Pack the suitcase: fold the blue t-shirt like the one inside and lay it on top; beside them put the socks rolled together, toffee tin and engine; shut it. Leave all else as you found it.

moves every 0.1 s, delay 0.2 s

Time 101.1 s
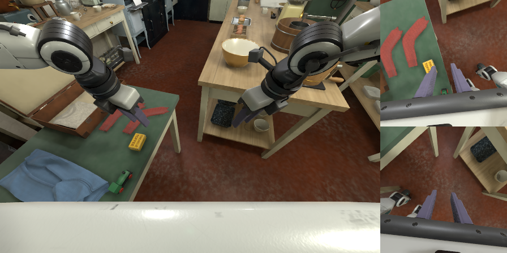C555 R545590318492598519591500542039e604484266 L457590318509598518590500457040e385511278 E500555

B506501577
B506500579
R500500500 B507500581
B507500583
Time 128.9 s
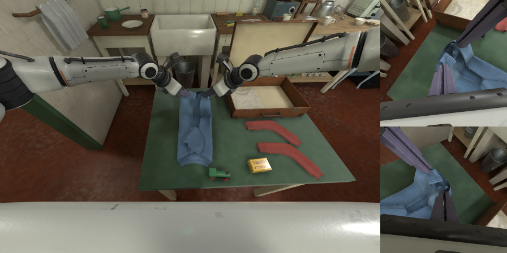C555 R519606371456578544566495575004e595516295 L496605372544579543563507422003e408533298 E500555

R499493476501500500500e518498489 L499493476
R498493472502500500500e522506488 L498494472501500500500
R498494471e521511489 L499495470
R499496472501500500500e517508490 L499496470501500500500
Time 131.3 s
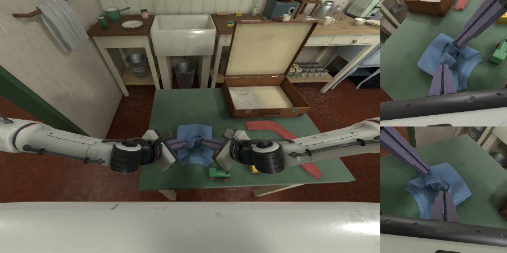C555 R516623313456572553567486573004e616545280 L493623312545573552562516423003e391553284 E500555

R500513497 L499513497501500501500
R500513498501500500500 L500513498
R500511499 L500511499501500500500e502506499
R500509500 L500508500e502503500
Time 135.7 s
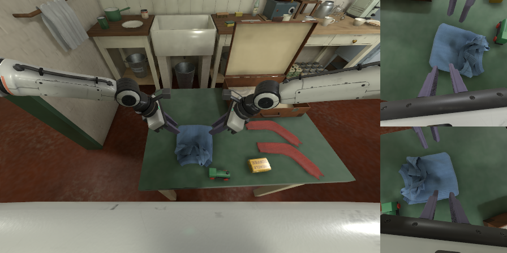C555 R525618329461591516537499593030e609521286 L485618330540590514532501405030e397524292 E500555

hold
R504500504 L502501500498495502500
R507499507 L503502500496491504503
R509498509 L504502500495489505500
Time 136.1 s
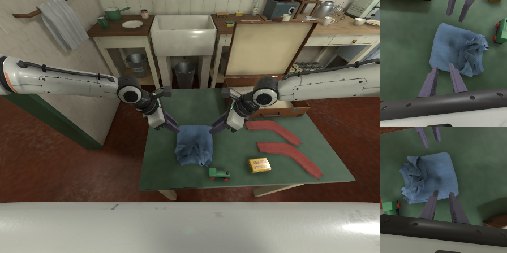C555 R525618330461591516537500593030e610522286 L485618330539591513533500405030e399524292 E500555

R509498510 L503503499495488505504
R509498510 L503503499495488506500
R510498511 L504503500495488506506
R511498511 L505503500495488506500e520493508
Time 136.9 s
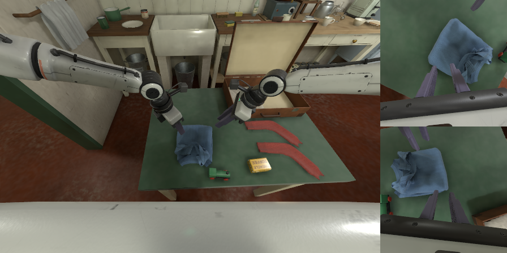C555 R534616339460590515536500593030e613524284 L489620330518598508567494426036e415519300 E500555

R507499508 L505503498494485506500
R505499505 L505503498494485507500
L505503499494486507504
L505503499494486506500
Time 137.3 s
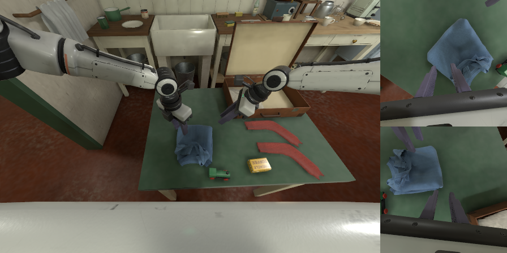C555 R537616342460590515536500593030e613525283 L491621329508600503580495441039e425520302 E500555

R500500500 L505503498493486506500
L505504498493486505500
L504505498493487504500
L503507497492487503500e514510502
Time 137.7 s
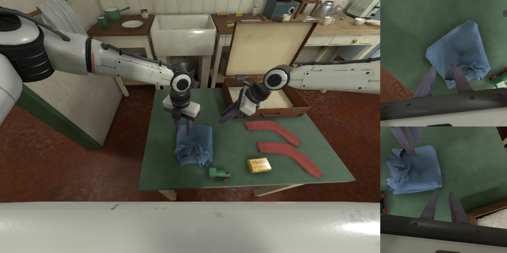C555 R537615342460590515536500593030e613525283 L493623329499600493592498460043e434523304 E500555

L503507497492487502500
L503507498492488502500
L503507498492488501500
L504507498493488501500
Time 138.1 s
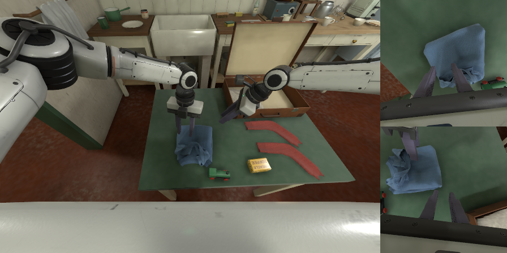C555 R537616342460590516536500593030e613525283 L495626327497598481598499480043e439529305 E500555

L503507498493490501500
L502511496494494501500
L501514495496497501500
L500509492
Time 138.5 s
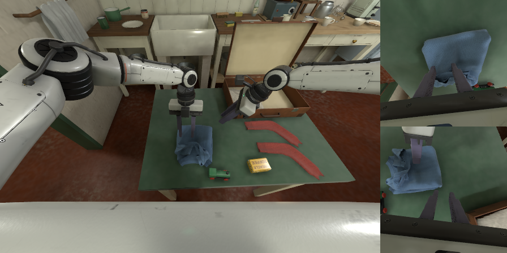C555 R537616342460590516536500593030e613525283 L496629327499595469600499496043e443536305 E500555

L500503491
L500500490502501500500
L500499490e493490500
L500499489502500500500e493489500
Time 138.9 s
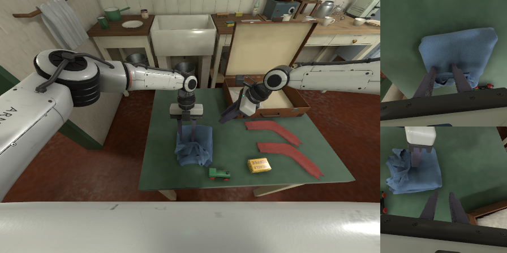C555 R537616342460590515536500593030e613525283 L496632323499594467600500497043e442536305 E500555

L501499489502500500500e493492500
L500498490504500500500e493490500
L500498490505500500500e491487499
L501498489506500499500e492485499
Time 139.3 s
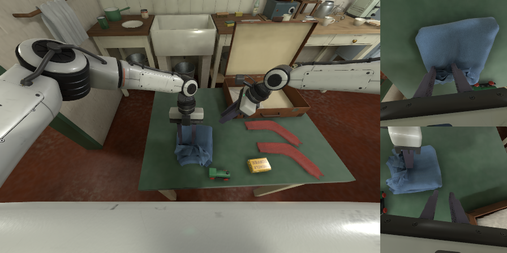C555 R537616342460590515536500593030e613525283 L496632318499596471600500497043e439532305 E500555

L501498489506500499500
L500498489506500500500
L500498489506500500500
L501498489506500500500
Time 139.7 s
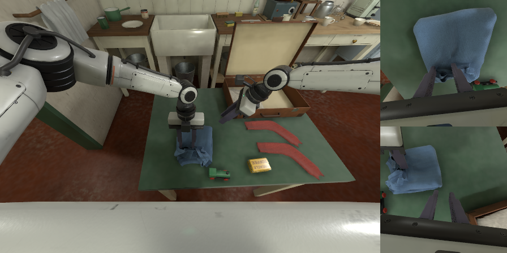C555 R537616342460590515536500593030e613525283 L497631313500598481600500497043e436526305 E500555

L501500488506500500500
L501502487506500500500
L500502487507500500500
L500503487507500500500
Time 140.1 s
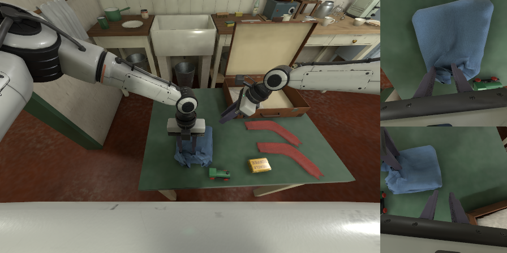C555 R537616342460590515536500593030e613525283 L497631307500600491600500497043e437520304 E500555

L500503487506500500500
L500504487504500500500e501502500
L501505488e498509502
L501504488e501505501
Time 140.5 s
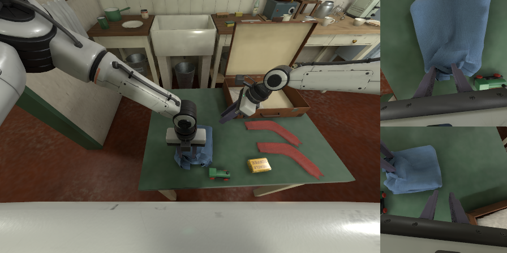C555 R537616342460590515536500593030e613525283 L497632302500600500600500497043e439517303 E500555

L500502488e503499500
L500497489
L499492493500501500500
L497489496500503500500
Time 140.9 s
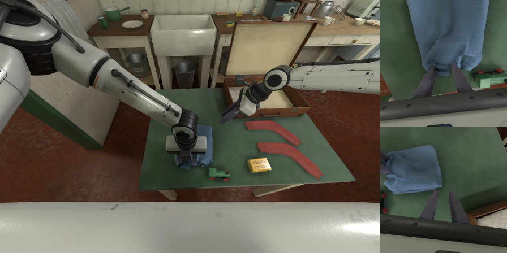C555 R537616342460590515536500593030e613525283 L497633297500600500600500497043e439518303 E500555

L496488500500504500500
L496489501500504500500
L496489502500504500500
L495489502500505500500
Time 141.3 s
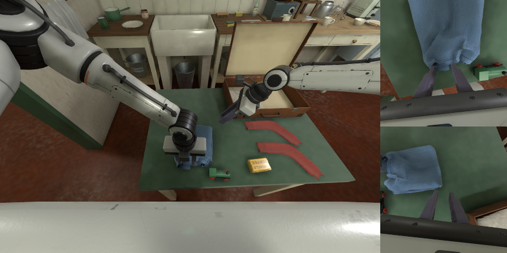C555 R537616342460590515536500593030e613525283 L496629296500600500600500493043e437514303 E500555

L495489501499505500500
L496489502500504500500
L496490502500504500500
L496490502500504500500
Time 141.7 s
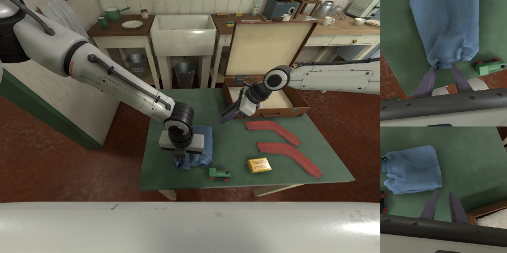C555 R537616342460590515536500593030e613525283 L494623297501600500599500485043e433511302 E500555

L496491501500504500500
L497495500
hold
L500500500
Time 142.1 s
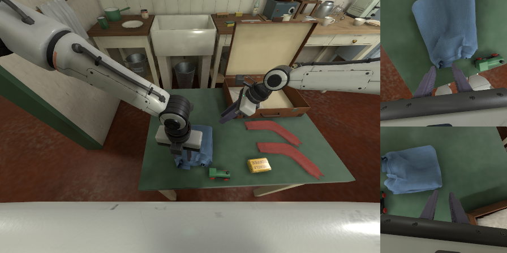C555 R537616342460590515536500593030e613525283 L492619297501600500598499480043e430509301 E500555

hold
L500500501500501500500
R498500500499499499500 L499500507500506499500e498499499
R497501499498497498503 L498500512499510498503
R496501499498496497500 L498500514499512498500
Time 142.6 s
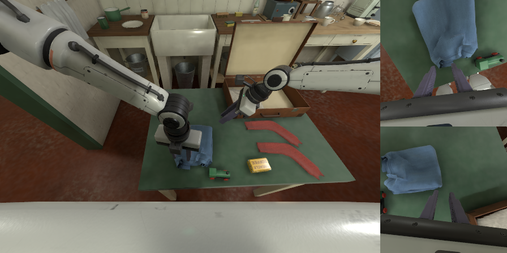C555 R537616342461591515536500593030e613525284 L492619298501600500597499476043e429509300 E500555

R496501499498497497505 L498500514500513498500
R497501499498497498500 L498499515500514498500
R496501499498496498500 L498499516500514497504
R496501499497496497500 L497500516500515497500
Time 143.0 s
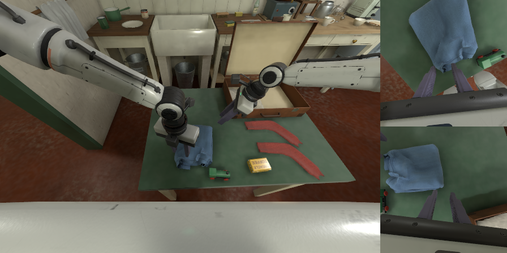C555 R536616342463592511532502595035e610525286 L491619304504600499591496460046e425511300 E500555

R496501499497496497505 L497500517500515498500
R496501498498496497500 L497499517499516498500
R496501499498496497500 L497499517499517497500
R496501499497495497500 L497499518500517497500
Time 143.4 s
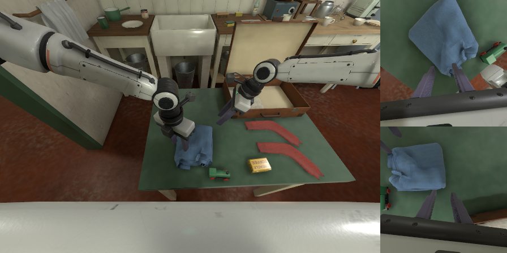C555 R534616341466594505526505596040e606525289 L490619311507600497580492440047e420515300 E500555

R496502499497495497505 L497500518500517497503e495507500
R496502499497496497500 L498500518500517497500e496506500
R495501499497496497500 L497500518500517497504
R496500499497496497500 L497499518499516497500
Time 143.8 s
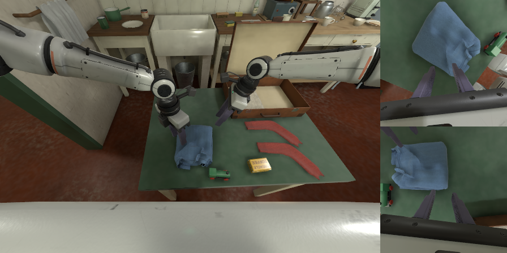C555 R532617341471596498518508598045e601525293 L489619320511599493558488420047e418519300 E500555

R496501499498496497504e487497507 L497499518499516497500
R496501499498495497500 L497500517500516497500
R497501499498496497500 L497500516500516497500
R496501499497496498500 L497499516500515497500
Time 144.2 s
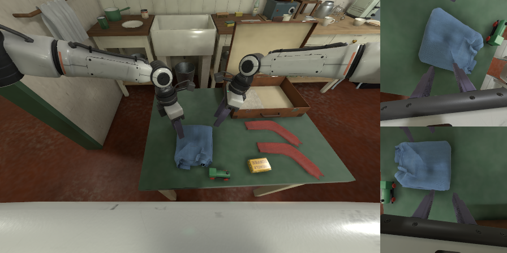C555 R530617340476597493513511599049e595525296 L487618327513598489539485409051e417524301 E500555

R497501499497496498504 L498500515500514498503
R497501499498496497500 L497500515500514498500
R496501499498497497500 L497500514500514498500
R497501500498497498500 L497499514500513498500
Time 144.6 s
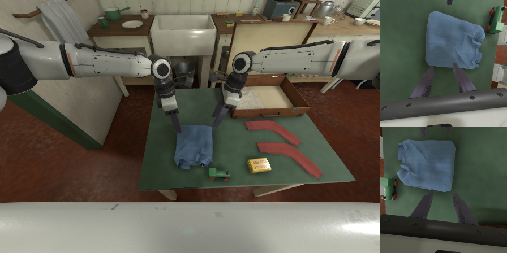C555 R529618340480597487507515599053e590526298 L486618334514598485517483403052e419529302 E500555

R497500499498497498500 L498499512500512498500e508503502
L499500508500507498500
R499500500
hold
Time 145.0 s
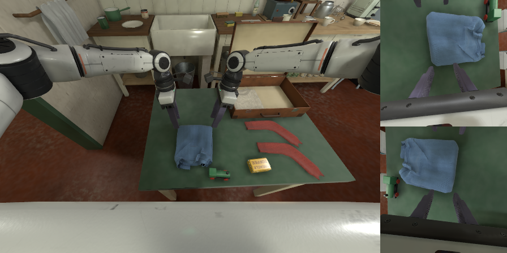C555 R527618340484597483503517598053e587526300 L485618339515597482498482402054e422531303 E500555

hold
R498504502 L503504502500500500497
R495508503499499500496 L505508503500500500495
R494511503 L507510504
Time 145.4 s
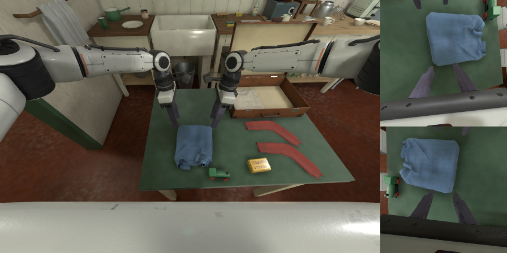C555 R527619340484597484504517598053e586527300 L485619340515597482497482402054e423532303 E500555

R493511504499500500493 L507510505499500500500
R493510504499500500500 L507510504499500500497
R493511504 L508511504499500500494
R493512504499500500497 L508511505
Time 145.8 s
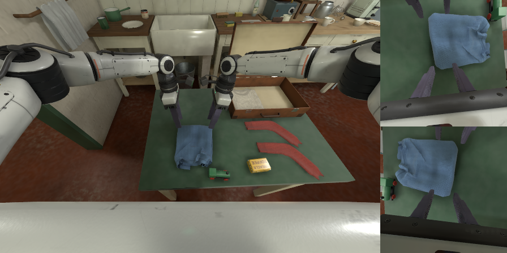C555 R524624342484597481503519598046e581531302 L488624342515597480497480402046e428536304 E500555

R493513504 L508512505
R495513501 L505513503
R497513498 L503514499
R499513498500500500500 L502513498
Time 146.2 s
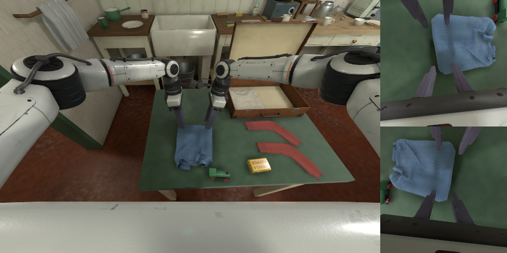C555 R521629343484597480502521598043e577536303 L491629343515597479497480402043e433540304 E500555

R499513498e497505500 L502513498
R498513498e496504501 L501513498e505505501
R498510498 L501511498
R499506499 L501506499500500500500
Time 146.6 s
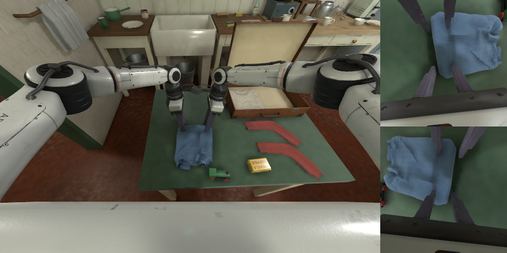C555 R521635342484597480503521598043e575538303 L492634342515597480497480402043e435543304 E500555

hold
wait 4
R500500499
R500501499 L500501500
L501502500
